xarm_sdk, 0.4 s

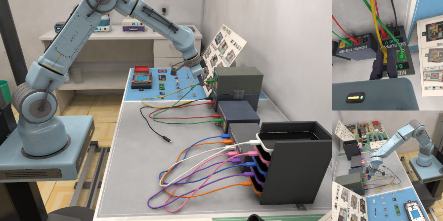R 651 210 126, 43 0 -91, 0 100 0, 9. Base. Camera 461 -761 532, 4 87 -48, 100 -4 0
arm.set_servo_cartesian([651.3, 210.0, 126.0, -180.0, 25.2, 180.0])
arm.set_gripper_position(110)
base.move(0.0, 0.0, 0.0)

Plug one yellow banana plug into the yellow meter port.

arm.set_servo_cartesian([663.5, 202.7, 126.2, -180.0, 25.2, 180.0])
arm.set_gripper_position(0)
base.move(0.0, 0.1, 0.0)
